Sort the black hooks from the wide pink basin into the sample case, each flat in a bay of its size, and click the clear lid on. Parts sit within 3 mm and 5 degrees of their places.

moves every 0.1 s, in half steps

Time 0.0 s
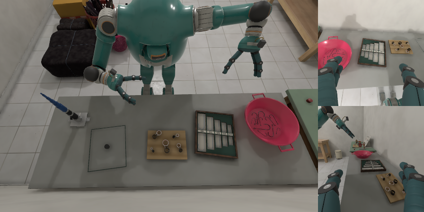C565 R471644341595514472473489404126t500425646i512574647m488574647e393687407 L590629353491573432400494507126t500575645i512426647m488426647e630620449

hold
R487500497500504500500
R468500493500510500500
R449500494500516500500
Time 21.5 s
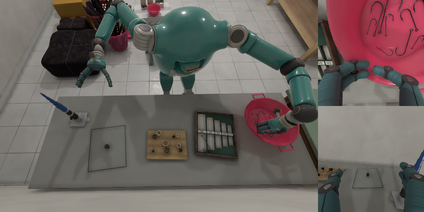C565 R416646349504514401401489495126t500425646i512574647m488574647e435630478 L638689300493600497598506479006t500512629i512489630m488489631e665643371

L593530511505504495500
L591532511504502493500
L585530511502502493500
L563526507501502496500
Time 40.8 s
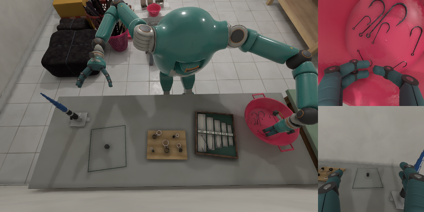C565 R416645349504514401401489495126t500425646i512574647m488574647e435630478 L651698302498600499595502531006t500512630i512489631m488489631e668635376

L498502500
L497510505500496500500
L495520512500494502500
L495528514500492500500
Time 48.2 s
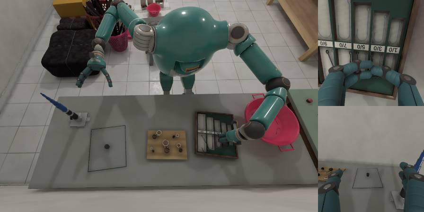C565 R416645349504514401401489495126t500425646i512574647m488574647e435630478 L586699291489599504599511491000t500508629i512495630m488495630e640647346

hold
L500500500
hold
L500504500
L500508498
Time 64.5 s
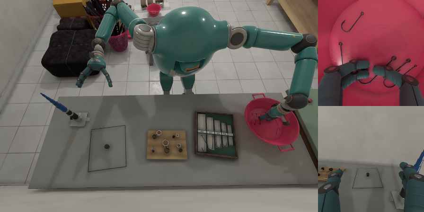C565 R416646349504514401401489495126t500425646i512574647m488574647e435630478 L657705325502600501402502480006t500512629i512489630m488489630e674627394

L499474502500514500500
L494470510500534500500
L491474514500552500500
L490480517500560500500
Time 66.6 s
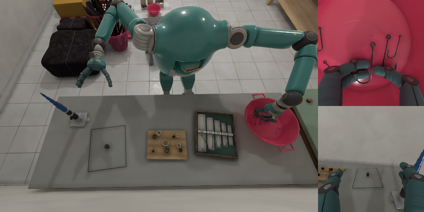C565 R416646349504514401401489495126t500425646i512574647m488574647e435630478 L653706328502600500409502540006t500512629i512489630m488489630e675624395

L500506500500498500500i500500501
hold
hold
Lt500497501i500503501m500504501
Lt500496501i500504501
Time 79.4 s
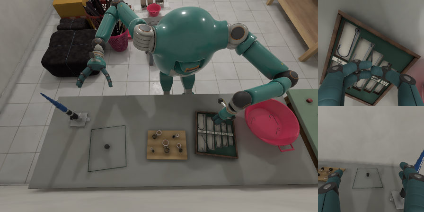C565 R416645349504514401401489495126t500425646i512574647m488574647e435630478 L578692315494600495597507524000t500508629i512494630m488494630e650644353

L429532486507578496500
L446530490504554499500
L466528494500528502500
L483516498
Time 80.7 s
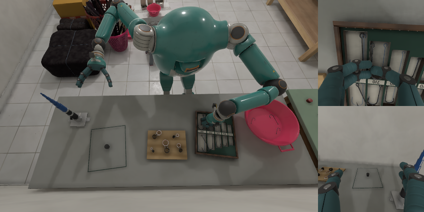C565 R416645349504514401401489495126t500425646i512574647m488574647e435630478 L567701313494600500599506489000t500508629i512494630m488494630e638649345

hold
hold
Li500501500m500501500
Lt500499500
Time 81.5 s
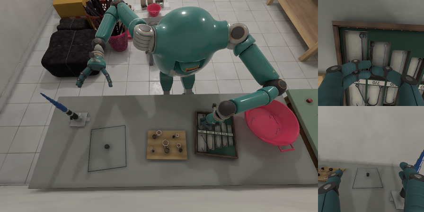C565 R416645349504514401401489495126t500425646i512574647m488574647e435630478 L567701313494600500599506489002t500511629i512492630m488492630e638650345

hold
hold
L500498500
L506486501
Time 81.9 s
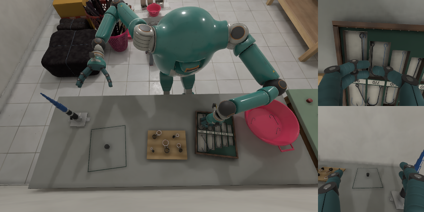C565 R416646349504514401401489495126t500425646i512574647m488574647e435630478 L567701313494600500599506489005t500512629i512489630m488490630e638650345

L519472502498500500500
L544464504494500499500
L570462508490498500500
L587464512484498502500
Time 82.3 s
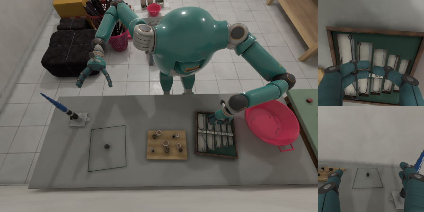C565 R416646349504514401401489495126t500425646i512574647m488574647e435630478 L579693315494600494599506490005t500512629i512489630m488489630e646645350

L594468513480498501500e584458575
L594470513479496497500e576452578
L591472511480496494500
L593480511484498494500
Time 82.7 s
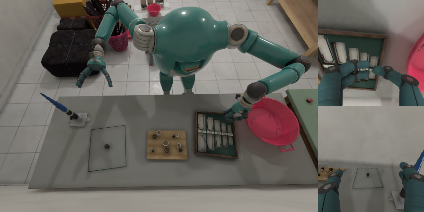C565 R416646349504514401401489495126t500425646i512574647m488574647e435630478 L597687316496598480600503492005t500512629i512489630m488489630e663635367

L597488512490498492500
L597494512494496491500
L597498510500496492500
L596504508507498494500
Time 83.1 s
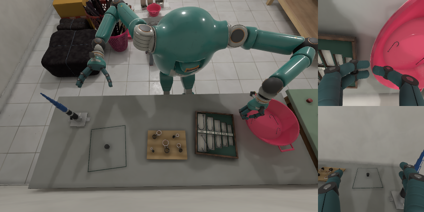C565 R416645349504514401401489495126t500425646i512574647m488574647e435630478 L621685319502597475600496494005t500512629i512489630m488489630e672625385

L596510508512498497500
L596520508514498499500
L596526506519498502500
L594528506519498504500
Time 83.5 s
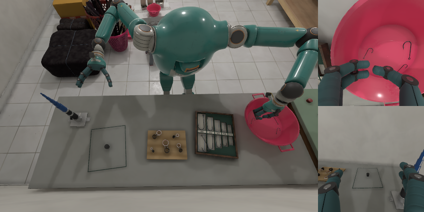C565 R416645349504514401401489495126t500425646i512574647m488574647e435630478 L643690321502599487600497495005t500512629i512489630m488489630e674619394

L594530506520498506500
L592530507518498506500
L584530507514498505500
L563524505507498502500
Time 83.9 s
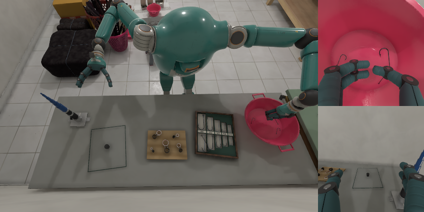C565 R416645349504514401401489495126t500425646i512574647m488574647e435630478 L660695322498600498600502496005t500512629i512489630m488489630e674620395

L540518505
L519510504
L506504501
hold
hold
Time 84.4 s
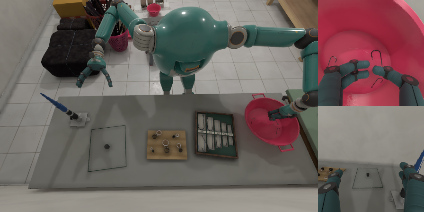C565 R416646349504514401401489495126t500425646i512574647m488574647e435630478 L666698323498600499600502496005t500512629i512489630m488489630e674621396

hold
hold
L499510506
L499520513
L499528515
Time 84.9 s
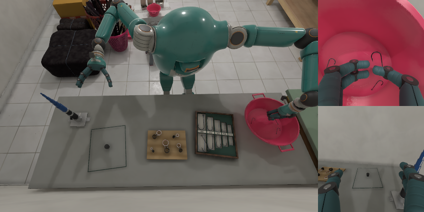C565 R416646349504514401401489495126t500425646i512574647m488574647e435630478 L666700324498600499600502496005t500512629i512489630m488489630e674620396

L499532515
L500526508
L499516502
L492506500
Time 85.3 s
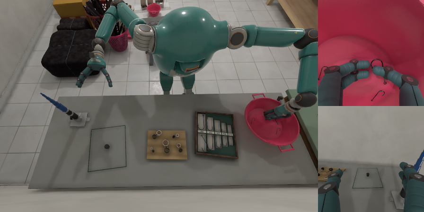C565 R416645349504514401401489495126t500425646i512574647m488574647e435630478 L666705326498600499600502496005t500511629i512489630m488489630e675622397

L484504500t500501501e499498494
L477502499i500499501e499498494
L477502499m500499501e499498494
L478504501e499500496
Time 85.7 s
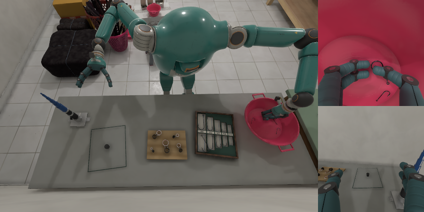C565 R416646349504514401401489495126t500425646i512574647m488574647e435630478 L662705326498600499600502497005t500512629i512489630m488490630e674621396

L477504499e499504496
L478504501t500501501e501510496
L480500501t500501502e499504496
L491492498
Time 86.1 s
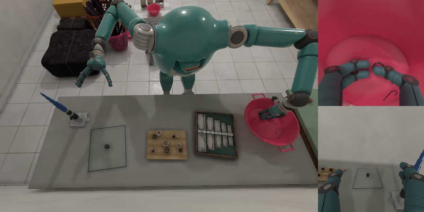C565 R416645349504514401401489495126t500425646i512574647m488574647e435630478 L657705326498600499600502496006t500512629i512489631m488489631e674621395

L501478498500496502500t500500501
L513468493500484500500
L520472489500474500500t500499499
L525478484500470500500
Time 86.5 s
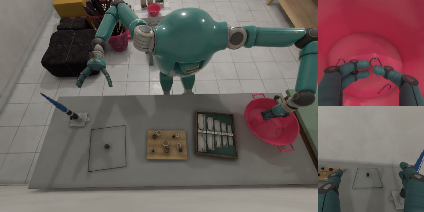C565 R416645349504514401401489495126t500425646i512574647m488574647e435630478 L659700325498600499600502507006t500512630i512489631m488489631e674620396

L527484483500472500500
L521490485500478500500
L516496488500484500500
L509498494500490500500
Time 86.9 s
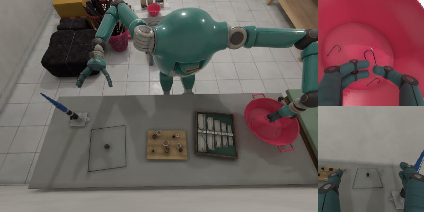C565 R416645349504514401401489495126t500425646i512574647m488574647e435630478 L664698322498600499597502524006t500512630i512489631m488489631e674621394

hold
hold
hold
L502508501500494500500
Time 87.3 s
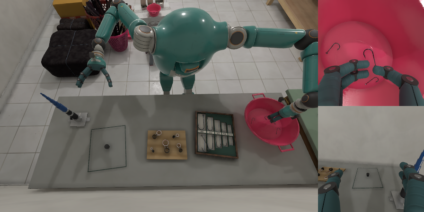C565 R416645349504514401401489495126t500425646i512574647m488574647e435630478 L664698321498600499596502527006t500512630i512489631m488489631e674621394

L503516505500484500500
L504522507500476500500
L504522507500472500500
L503524505500474500500
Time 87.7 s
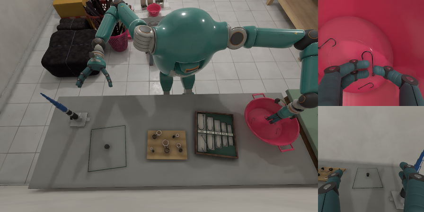C565 R416645349504514401401489495126t500425646i512574647m488574647e435630478 L665702323498600498590502544006t500512630i512489631m488489631e674621395

L501524504500478500500
L500522502500488500500
L500516500
L500508500
L500508500
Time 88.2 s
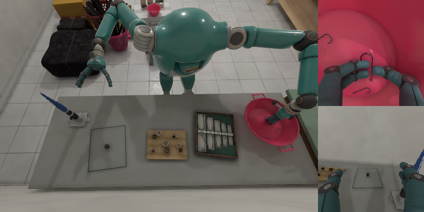C565 R416646349504514401401489495126t500425646i512574647m488574647e435630478 L665705323498600498586503551005t500512629i512489630m488489630e674623394

Lt500501501
hold
Lt500497501i500504500m500504500
Lt500496501m500505500
Li500505501
Lt500497501i500504501m500504501
Lt500501500i500500501m500500501
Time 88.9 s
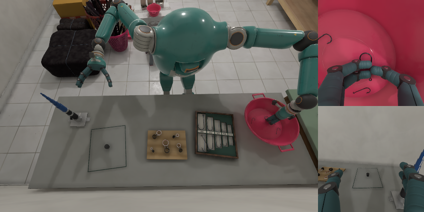C565 R416646349504514401401489495126t500425646i512574647m488574647e435630478 L665705323498600498586503551000t500508629i512494630m488494630e674623394

Lt500499499i500501499m500501499
hold
L500498502t500498499m500502499
L500484502i500501500
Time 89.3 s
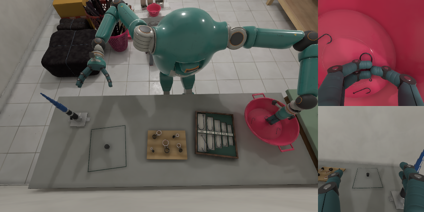C565 R416646349504514401401489495126t500425646i512574647m488574647e435630478 L665705323498600498586502551000t500508628i512494630m488494630e674623394

L500470500
L500464500
L500476500t500498499
hold
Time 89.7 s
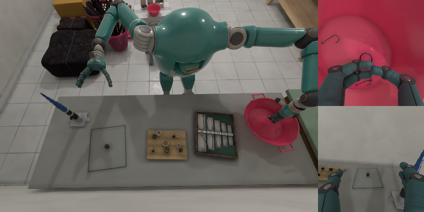C565 R416645349504514401401489495126t500425646i512574647m488574647e435630478 L665699323498600498586502551000t500508629i512494630m488494630e674620396

hold
L485490497500496500500
L468482495500488500500
L445474493496464499500
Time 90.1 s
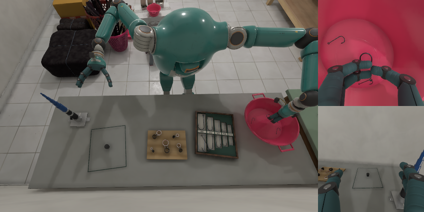C565 R416645349504514401401489495126t500425646i512574647m488574647e435630478 L662697323498600498584503554000t500508629i512494630m488494630e674620395

L426470493491440498500
L416464491487426497500
L412464492484422500500
L407466491481420505500
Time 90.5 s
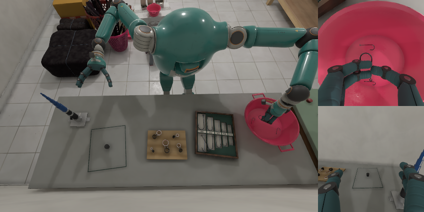C565 R416645349504514401401489495126t500425646i512574647m488574647e435630478 L644690320503599488547509588000t500508629i512494630m488494630e674619394

L405468492482418510500
L403474488485416516500e492518459
L403484488488416519500
L403492488497418521500
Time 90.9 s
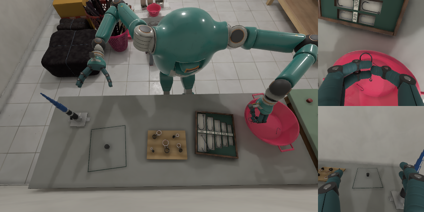C565 R416645349504514401401489495126t500425646i512574647m488574647e435630478 L623684318504598479486522597000t500508629i512494630m488494630e672623385

L401498489504418526500
L400502485512418524500
L402506484519420520500
L406520486522420515500
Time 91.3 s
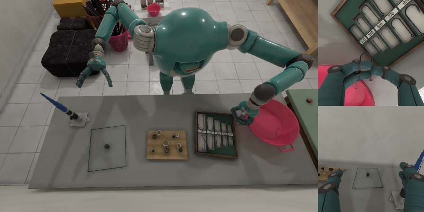C565 R416645349504514401401489495126t500425646i512574647m488574647e435630478 L601685315498599488430507572000t500508629i512494630m488494630e663635366

L413536488525420510500e436542423
L421548488524422507500
L432552490519428502500
L451546493510450500500
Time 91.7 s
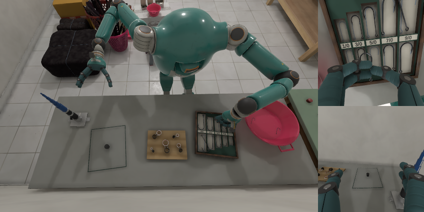C565 R416646349504514401401489495126t500425646i512574647m488574647e435630478 L583694313495600503403495522000t500508629i512494630m488494630e649644351

L468536497504476499500
L485520499502490500500
hold
hold
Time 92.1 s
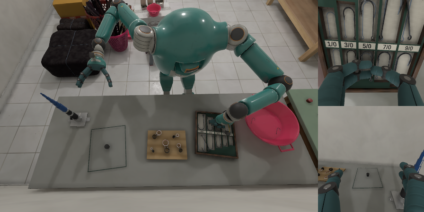C565 R416645349504514401401489495126t500425646i512574647m488574647e435630478 L579699313496600505401495510000t500508629i512494630m488494630e645648349

hold
L502504500
L502510501
L502512501
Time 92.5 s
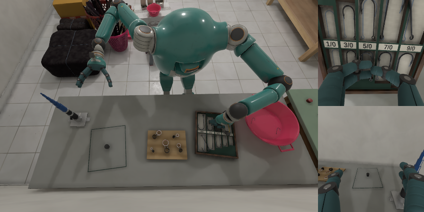C565 R416646349504514401401489495126t500425646i512574647m488574647e435630478 L579701313495600505401495510000t500508629i512494630m488494630e645648349

L500510500
L500506500
hold
hold
Lm500501500
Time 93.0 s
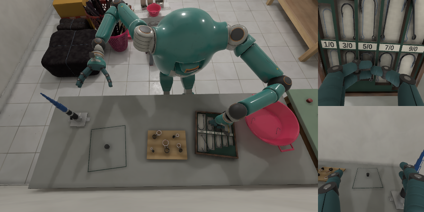C565 R416645349504514401401489495126t500425646i512574647m488574647e435630478 L579702313496600505401495510000t500508629i512494630m488494630e645649350

Lt500499500
Lt500501500i500499500m500499500
Lt500503500i500498500m500498500
Lt500504500i500496500m500496500
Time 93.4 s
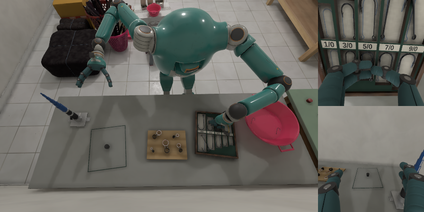C565 R416645349504514401401489495126t500425646i512574647m488574647e435630478 L579702313496600505401495510000t500509629i512493630m488494630e645649350

Lt500503500m500496500
Li500497500
Lm500498500
L500498500i500499501
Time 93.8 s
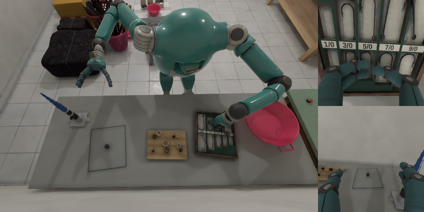C565 R416645349504514401401489495126t500425646i512574647m488574647e435630478 L579702313496600505401495510005t500511629i512490630m488490630e645649350

L506484501498504500500t500501501
L517464502498512500500
L543448506494536499500
L567442513490558500500
